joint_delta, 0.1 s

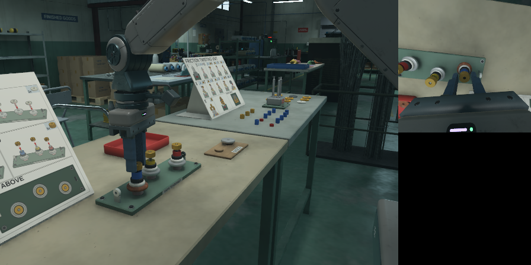R joints -26 42 -33 86 25 60 157, 631 53 84, -1 0 -100, -18 98 1, 31. Torso joints 492. Base. Camera 232 543 326, 44 -86 -27, -89 -46 0

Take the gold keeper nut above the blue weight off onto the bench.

R487507476500520505595469
